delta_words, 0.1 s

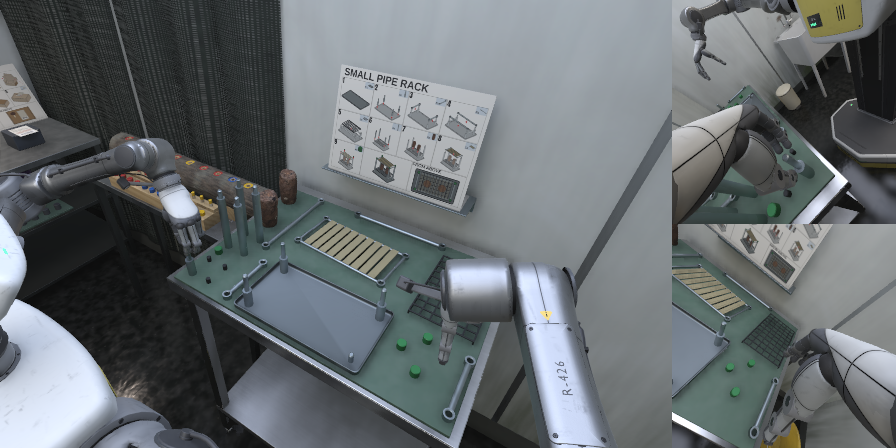R 225 539 423, 0 100 0, 52 0 85, 104, tips 9 -10 133, 25 112 135, 7 113 135, -11 113 131. L -356 636 740, 0 100 0, -70 0 71, 33, tips 15 -26 134, 26 -75 135, 7 -76 135, -11 -44 71. Base. Camera 745, 3 60 80, 100 -4 0

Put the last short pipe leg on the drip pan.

R right 0 L down 26t500500500r500500500 B500500500
